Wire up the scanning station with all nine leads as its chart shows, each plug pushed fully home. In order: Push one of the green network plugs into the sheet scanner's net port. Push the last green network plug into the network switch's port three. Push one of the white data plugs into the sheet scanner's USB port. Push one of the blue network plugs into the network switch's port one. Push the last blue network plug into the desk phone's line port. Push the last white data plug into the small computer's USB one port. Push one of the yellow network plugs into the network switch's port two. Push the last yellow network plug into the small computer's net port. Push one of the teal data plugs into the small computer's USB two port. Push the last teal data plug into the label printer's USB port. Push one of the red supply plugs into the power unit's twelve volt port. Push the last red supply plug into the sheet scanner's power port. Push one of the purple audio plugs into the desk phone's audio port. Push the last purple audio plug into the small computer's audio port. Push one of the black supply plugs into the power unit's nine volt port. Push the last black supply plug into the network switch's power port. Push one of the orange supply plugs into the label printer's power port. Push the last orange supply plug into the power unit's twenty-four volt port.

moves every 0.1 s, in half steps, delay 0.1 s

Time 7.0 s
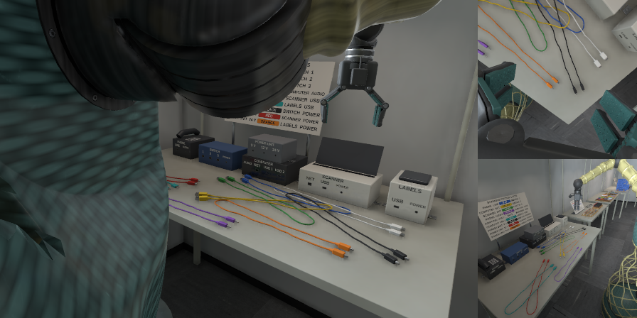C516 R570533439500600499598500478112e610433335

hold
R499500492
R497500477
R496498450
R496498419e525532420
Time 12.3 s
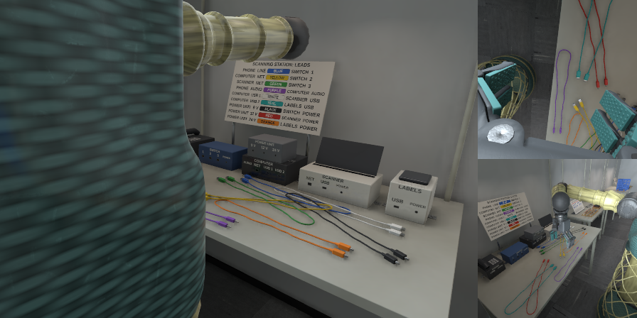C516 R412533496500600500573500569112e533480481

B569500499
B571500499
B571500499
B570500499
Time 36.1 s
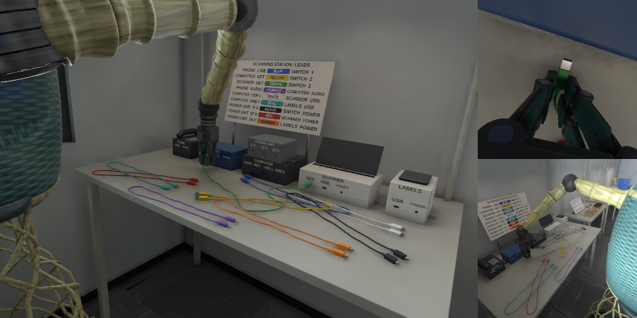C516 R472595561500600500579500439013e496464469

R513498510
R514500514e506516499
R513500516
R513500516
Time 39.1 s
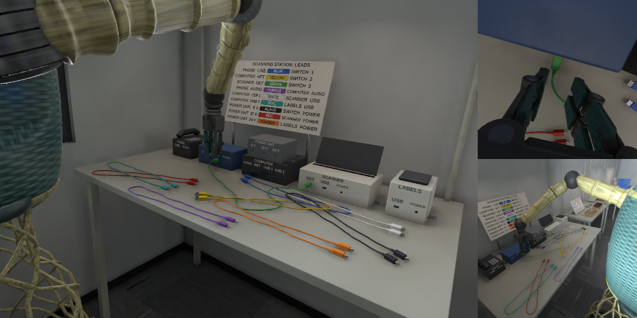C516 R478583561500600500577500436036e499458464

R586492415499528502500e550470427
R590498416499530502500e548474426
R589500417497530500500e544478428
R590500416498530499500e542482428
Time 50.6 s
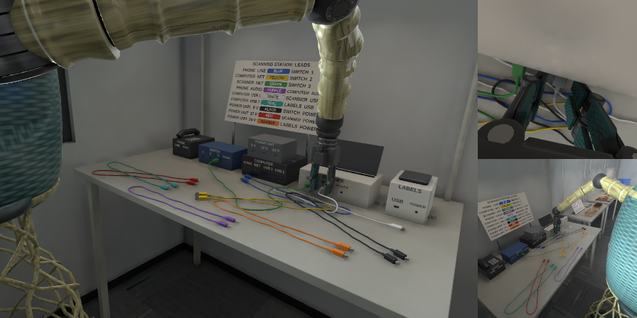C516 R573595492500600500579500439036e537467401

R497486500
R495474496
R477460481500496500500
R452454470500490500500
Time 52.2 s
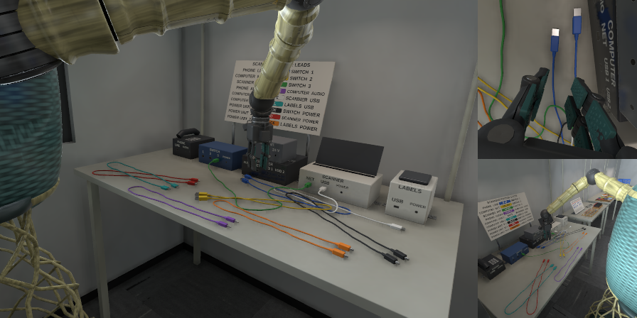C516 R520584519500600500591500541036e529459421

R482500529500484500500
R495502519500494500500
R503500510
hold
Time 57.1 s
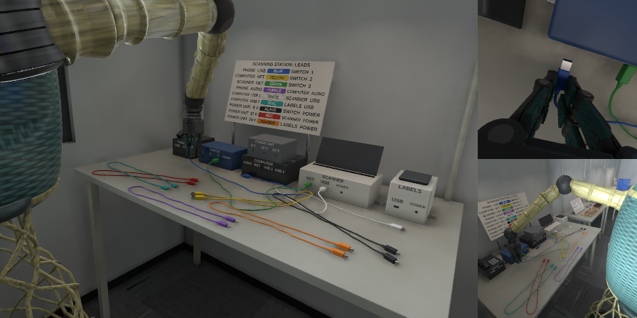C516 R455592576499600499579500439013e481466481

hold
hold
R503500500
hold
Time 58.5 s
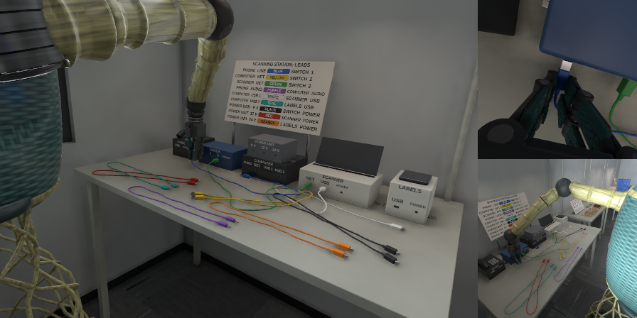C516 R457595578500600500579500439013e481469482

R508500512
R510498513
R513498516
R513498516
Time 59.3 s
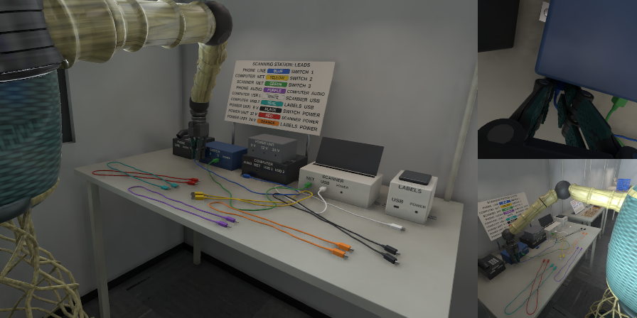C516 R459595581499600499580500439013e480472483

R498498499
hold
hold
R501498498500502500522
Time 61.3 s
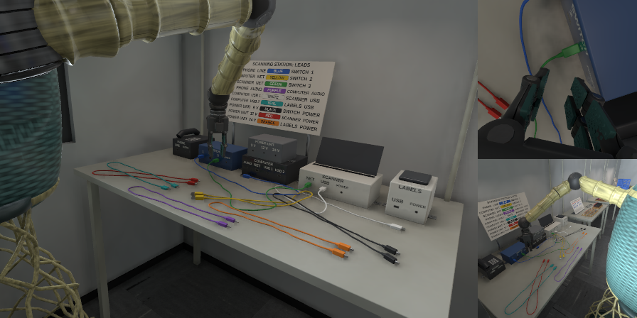C516 R483584556500600500595500530036e506463459

R567500448500434500500e550508437
R556500455500442500500e541508446
R544498464498454499500e532510456
R533500475498468499500
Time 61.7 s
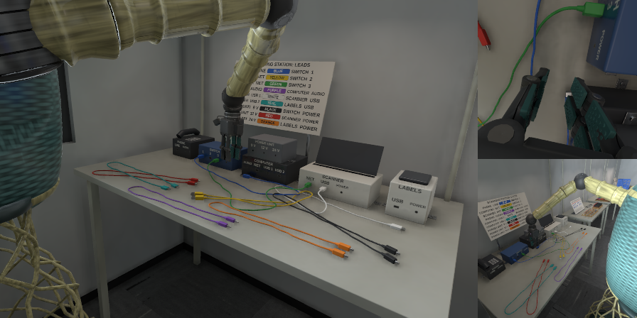C516 R497584545499600500572500570036e517465445

R520500485500480500500
R511498493500488500500
R504498498
hold
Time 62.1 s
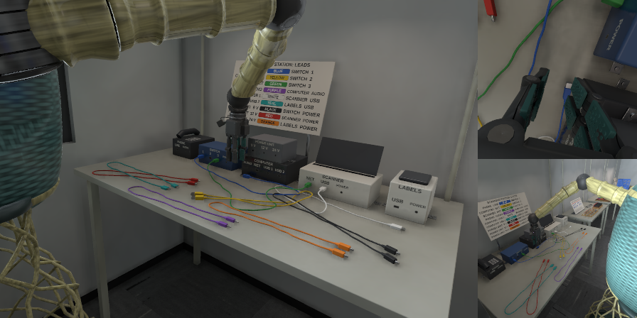C516 R501584542499600500561500579036e521466440

hold
hold
R496506502495492491487
R493516505489482481500
R488530508482470468500
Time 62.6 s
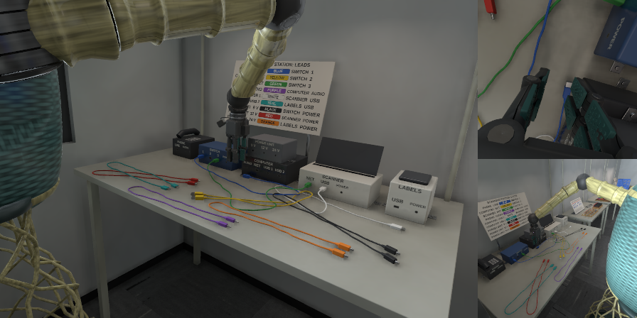C516 R501585542502600498559500581029e520465442

R487542510476460456500e424492596
R486546512477454449500e409494604
R488546511481454447500e403498602
R496544512486462456500e421504577
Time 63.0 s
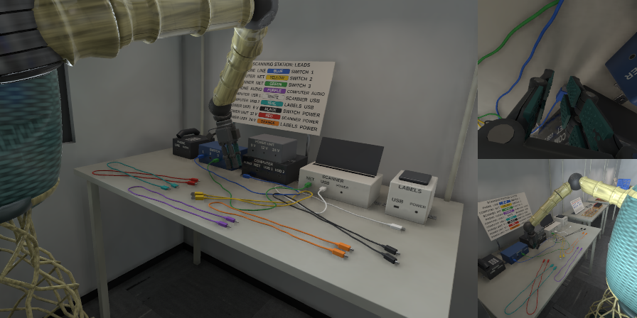C516 R499593544532594488535500594023e505464460

R505544509492474468500e444518555
R511542506498486483500e470528535
R513540503e490526515
R516550502e501534508
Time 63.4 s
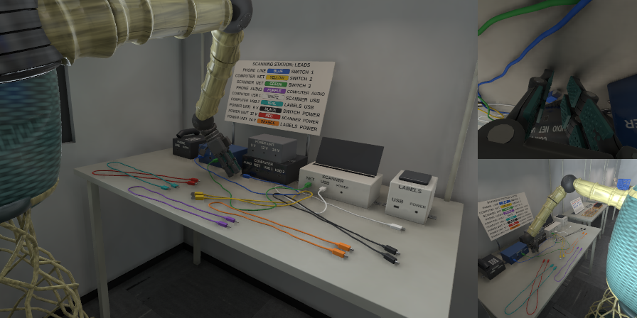C516 R499599546555583491515500599023e493465472

R514556501e501536508
R514556501501500498500e501536508
R503508505499500502500
hold
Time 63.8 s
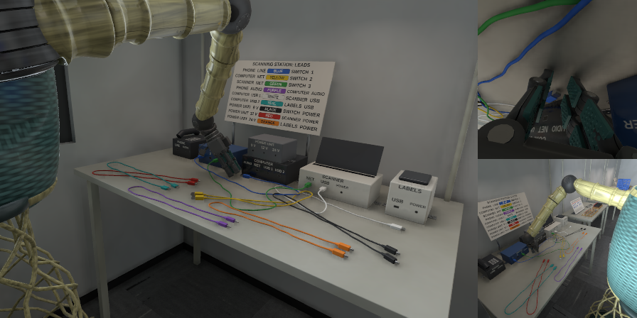C516 R499599546555583491515501599024e493466473

hold
hold
hold
R503506500
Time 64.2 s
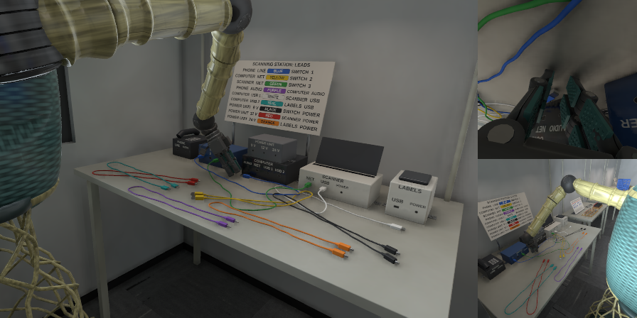C516 R499599547554583491515501599022e493466473

R503504500
hold
R501502498501500498497
R500498497505506504500
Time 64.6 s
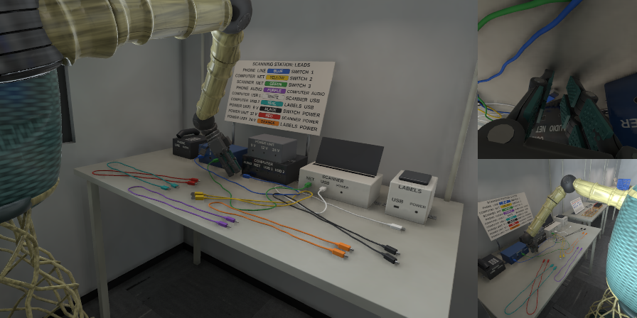C516 R499599547554583491515501599022e493465473

R497492495510514513500
R493482492523522523500e553488450
R489474491535532533500e575486424
R501478493540536540500e584492411
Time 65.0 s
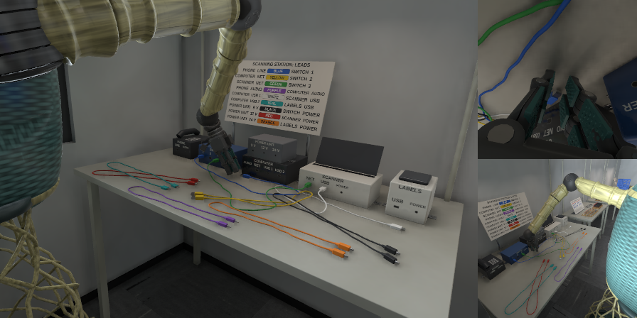C516 R498597546543590495527492596020e498463467

R516490500540536540500e583510408
R525504504535532536500e573524418
R528512507529526528500e558532434
R519518508519516518500
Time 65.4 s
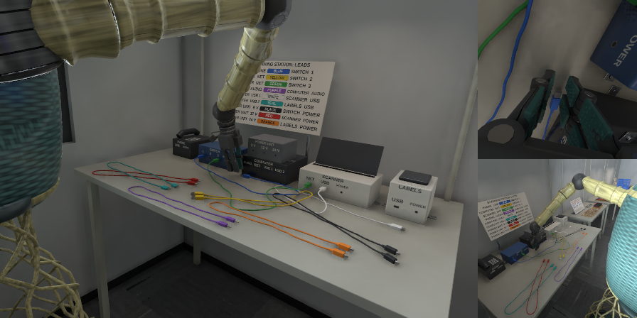C516 R501596546519597513554478581020e515465450

R511522509509506507500
R504522508
R500518503
R500510500
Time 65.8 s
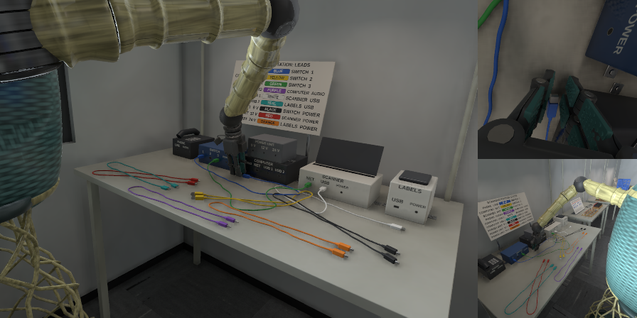C516 R503601547515597518559476577020e519470445

hold
hold
hold
hold
R500500500500500500480
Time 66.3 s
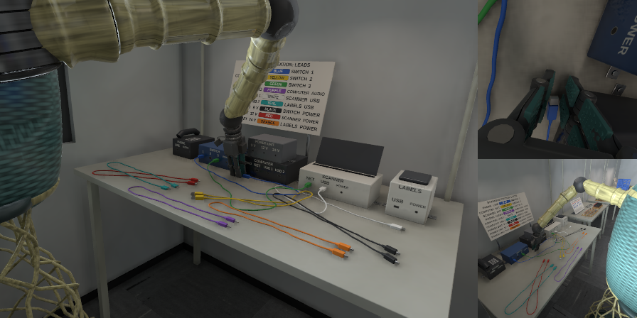C516 R504601547515597519559476577020e519471446

hold
hold
hold
hold
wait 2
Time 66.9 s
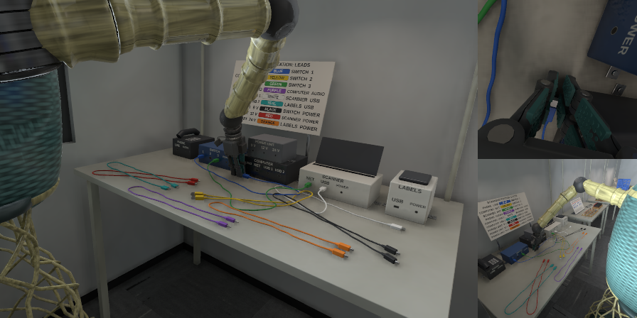C516 R504601547515597519559476577011e519471446

R491498495499500502500
R483494489498500503500
R472492488492502507500
R459492490486504512500e498508506
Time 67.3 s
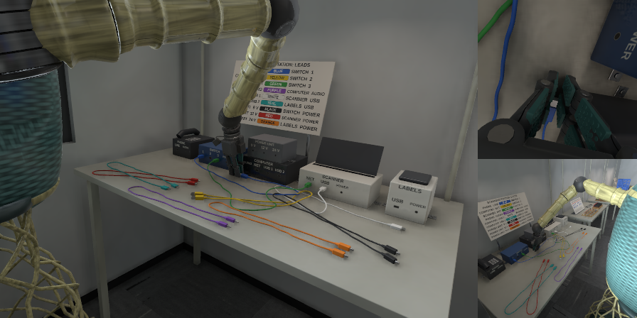C516 R501601546514598517559478577011e519470446

R451496497480504515500e495524516
R452500500478504515500
R463504501483502515500
R479508501490502510500
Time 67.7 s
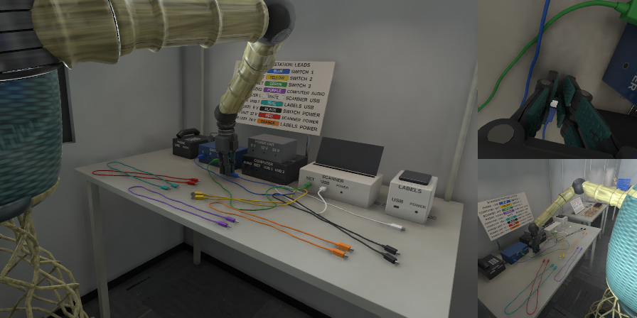C516 R491600545504600503563495577011e517473448

R490508500
hold
hold
R500498500
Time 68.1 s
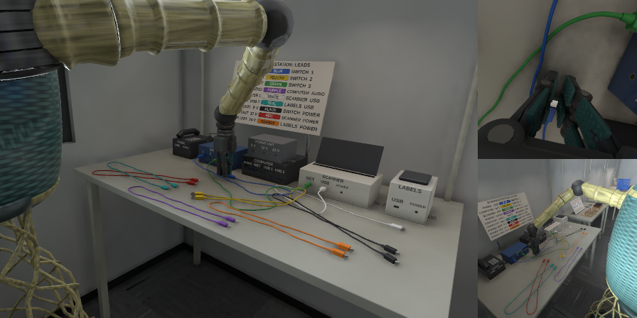C516 R490601545501600500564499577011e517476450

hold
R500500500500500500525
hold
hold
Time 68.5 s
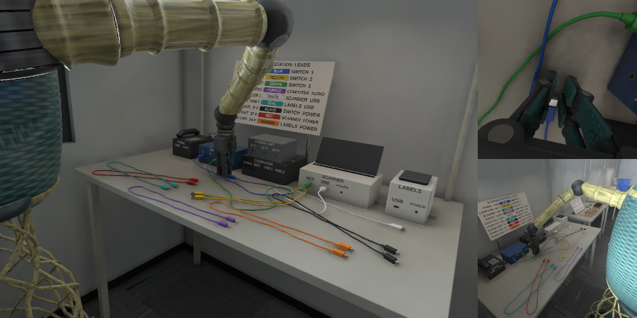C516 R490601545501600500564499577023e517476450

hold
hold
R500490500
R501478498
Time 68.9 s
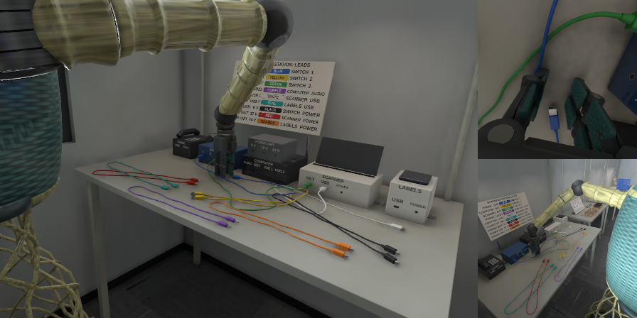C516 R490601545501600500564499577036e517476450

R513462493
R530452485e516474470
R541452481e521474461
R540466478e520486465
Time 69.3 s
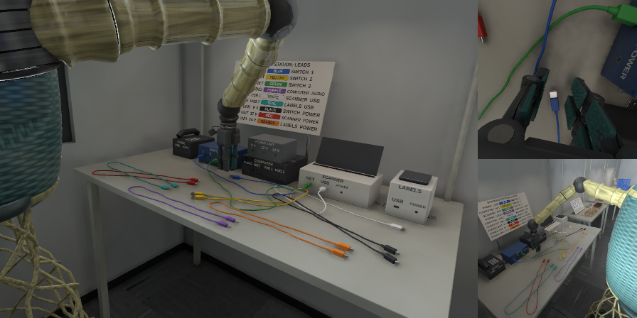C516 R494593543501600501564499577036e518471446

R532478485
R522486489
R509492495
hold
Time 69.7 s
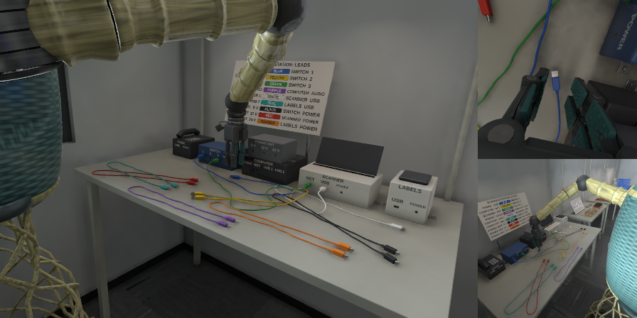C516 R500588540500600501564499577036e522468440

hold
R500500500
hold
hold
R501500498
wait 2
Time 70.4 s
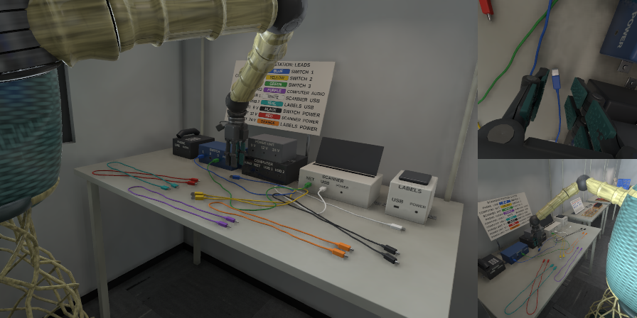C516 R500588540501600500564499577036e522468440

hold
R500494497502488497500
R503490492507474495500
R506482489511460493500e515488468
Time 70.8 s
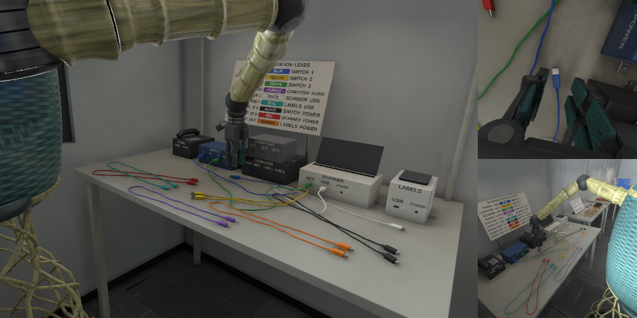C516 R501588539502600502559498581036e522467439

R507480488513452493500
R506484489509462495500
R502490494507476498500
R501496498504488498500
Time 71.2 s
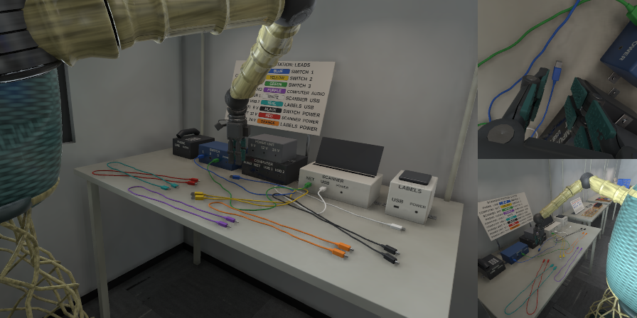C516 R502584537504599510533489594036e525464433

hold
hold
hold
R489510504500500500486
R478520508503500500500
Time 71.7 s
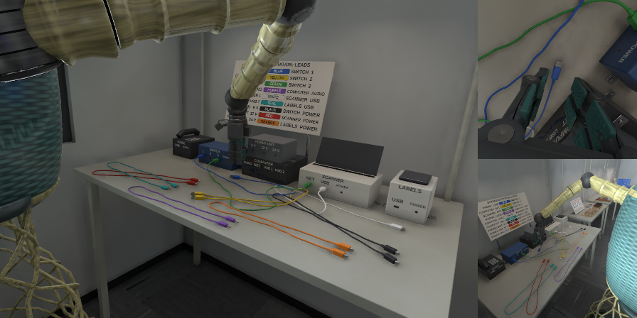C516 R502584537504599512530488595036e526464431

R464536513507498498500e494518521
R456544516510498497500e492522527
R462546513e489524530
R477542510504500498500e491522524
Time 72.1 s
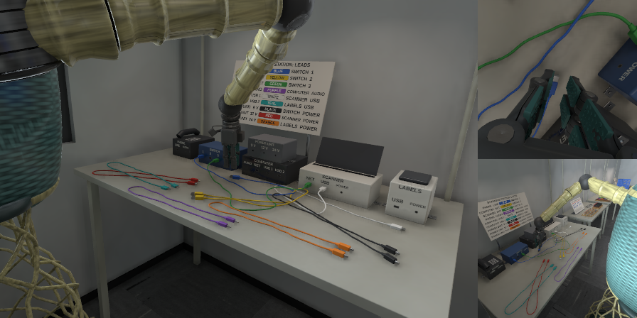C516 R496591539505599516529483594022e524467436

R489538504
R497532500
R500526500
R498522499
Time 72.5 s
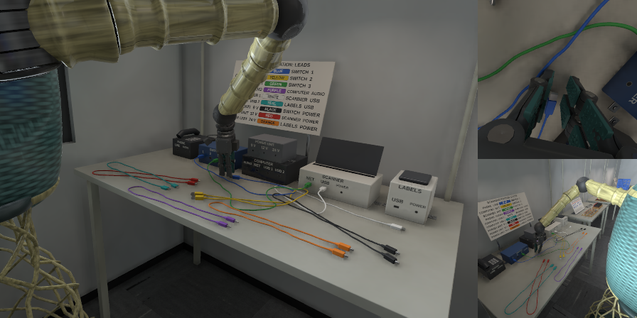C516 R493599540506598517529482594022e523471440

hold
hold
R500506500
hold
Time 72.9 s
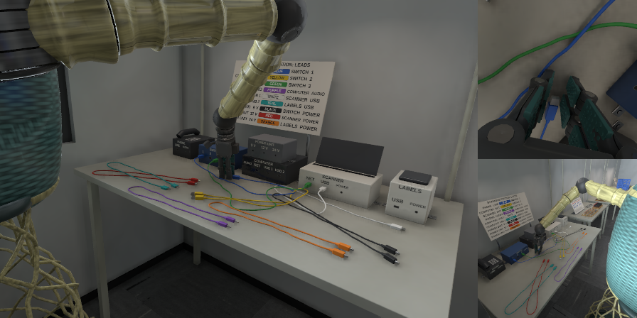C516 R493602540506598518529481594022e523473441

R498504499500500500478
hold
hold
R500504500
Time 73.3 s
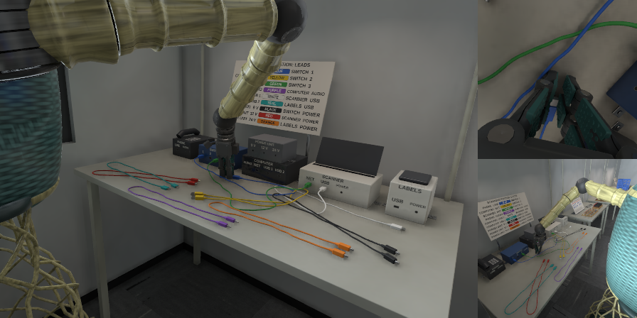C516 R492602540506598518529482594011e523473441

R500502500
R497492495
R490478490
R475456483e502468484
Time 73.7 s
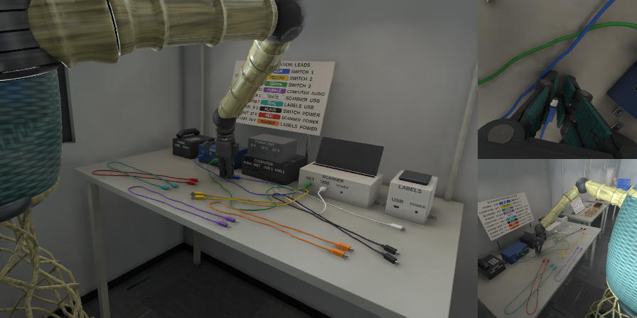C516 R492601540506598518529482594011e523472440

R454440481497498500500e498458486
R423446490493498502500e482466516
R397464505488496503500e464478548
R383482519485496503500e454492568
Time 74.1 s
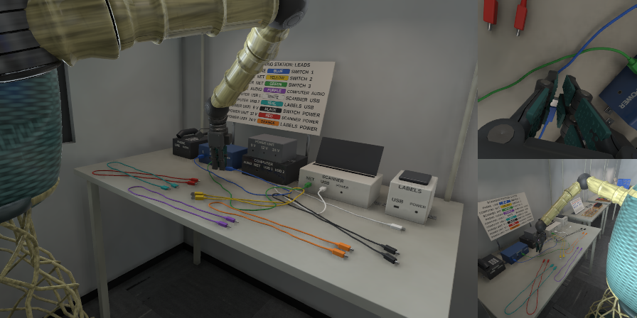C516 R483591537505599516528483594011e521465439

R380494525485496503500e447502576
R382500526486496504500e445510576
R386506524488496506500e446518572
R407520521489496504500e450524563
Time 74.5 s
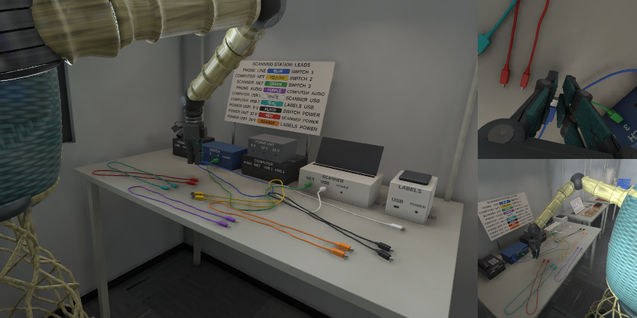C516 R458589541503600506526494596011e511464455

R434538516493496502500e459530552
R464550507e480540532
R489548501
R501536498
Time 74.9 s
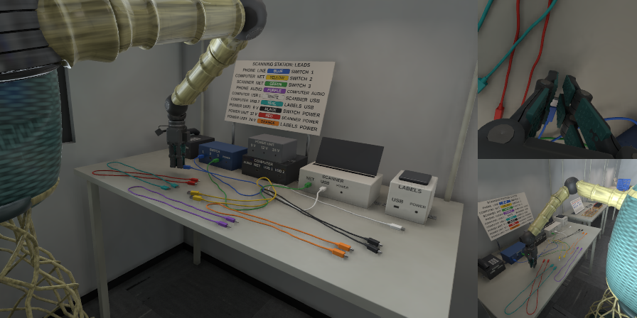C516 R443596545501600500523500597011e502471466

R502522501500500500500
R500510500
R498504499
hold
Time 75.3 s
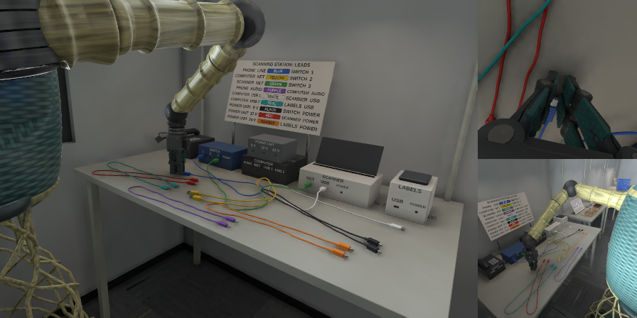C516 R443602545501600500523500597011e501474467

hold
R500500500500500500525
hold
hold
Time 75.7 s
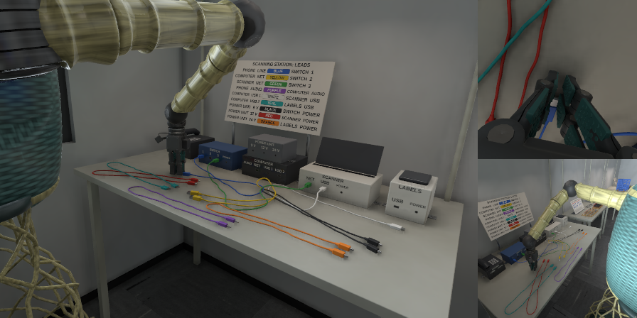C516 R443602545501600500523500597013e501474467

hold
R500498500
R500490500
R500478500
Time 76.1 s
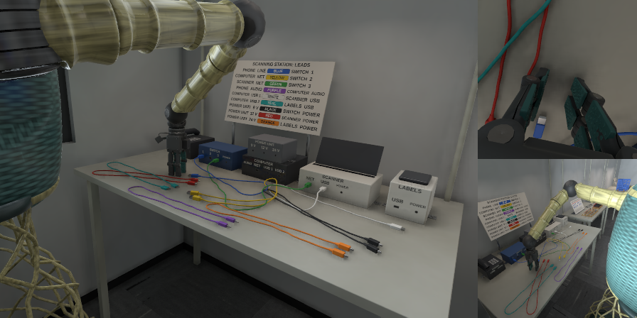C516 R443602545501600500523500597036e501474467

R504460501
R513444500e515472478
R528444500
R541454500
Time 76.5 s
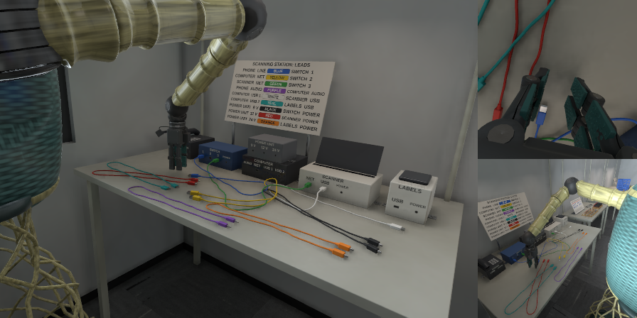C516 R444594545501600500523500597036e503469465

R543466501
R537478501
R526488500
R516492500
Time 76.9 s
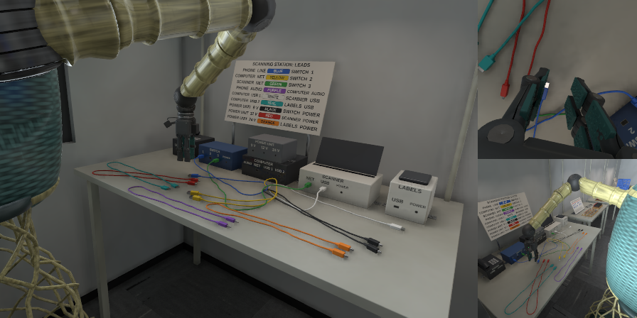C516 R452586545500600500523500597036e507465459

R506494499
hold
R500500500
hold
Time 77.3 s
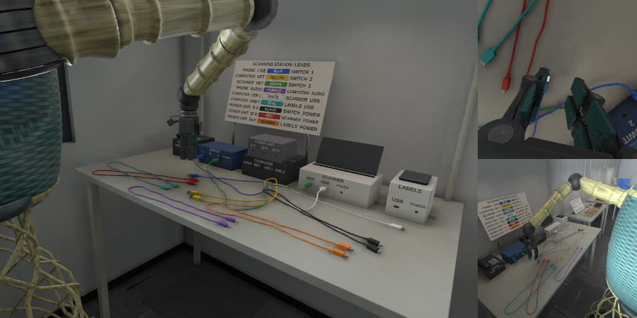C516 R455585545501600500523500597036e508464458

hold
hold
R507506495500500500496
R514514488e514514488
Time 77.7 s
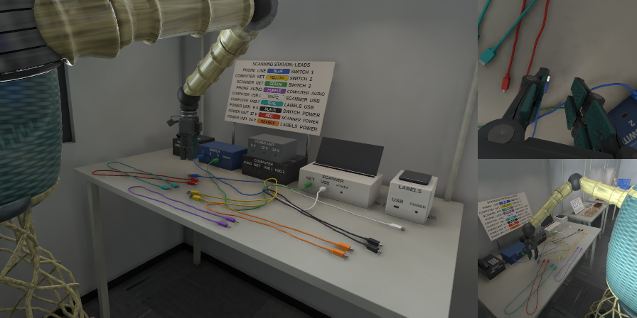C516 R455585545501600500523500597036e508464458

R529526480
R537534473500498500500
R538538471
R533538475
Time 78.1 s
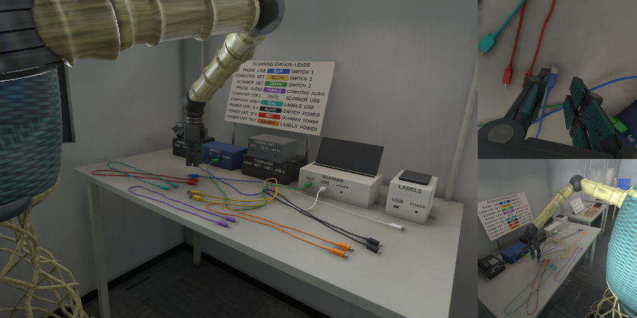C516 R461591540501600500522500597032e511467455

R522536485e516524487
R512532494e508524496
R504530498
R498528499
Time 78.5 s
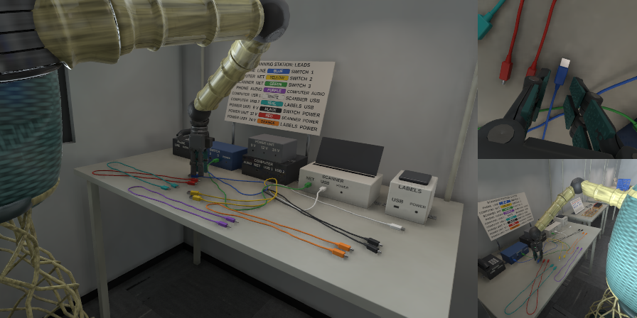C516 R466599537500600500522500597032e514472452

R497524500
R500516500
hold
hold
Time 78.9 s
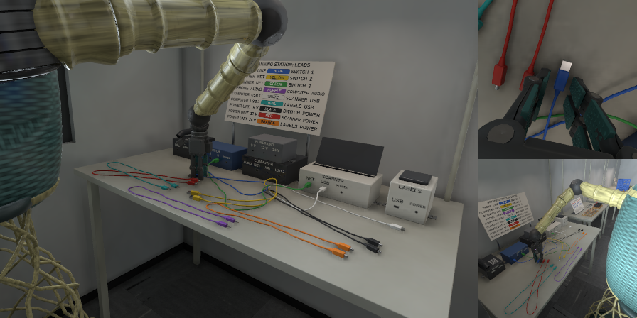C516 R465602537500600500522500597032e514474454

R500506500500500500468
hold
hold
R500506500
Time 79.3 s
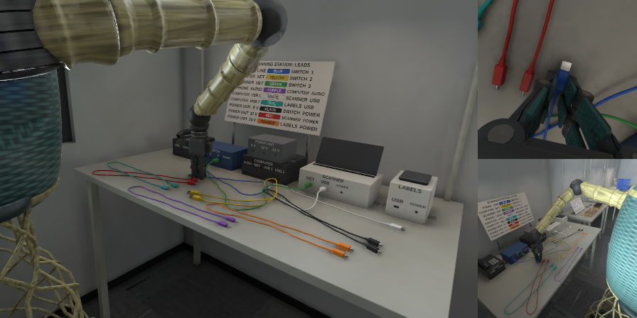C516 R465602537500600499522500597014e514474454

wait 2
R500498500
R500486500
R500458500e507476485
R500426500e509458476
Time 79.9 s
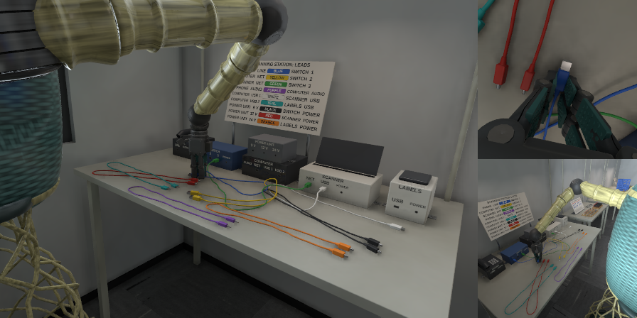C516 R465601537500600500522500597013e514473453

R489412514500512500500e496450489
R469416539499536502500e475454516
R450438560499556502500e456466542
R440468572500566500500e443484562
